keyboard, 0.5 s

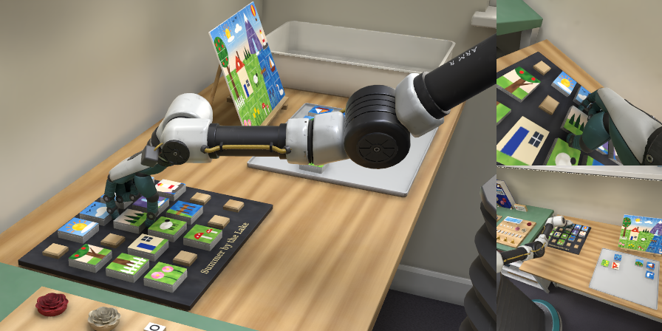R -185 657 1199, 1 100 1, -93 0 36, 34, tips 15 13 124, 15 80 125, 7 45 64, -10 43 57, -22 42 52. Base. Camera 686, 1 42 91, 100 -3 0

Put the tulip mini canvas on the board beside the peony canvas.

> d18 r32 w15 e5 z2 index 0 2 0 middle 0 0 8 ring 0 -1 5 little -1 -1 4
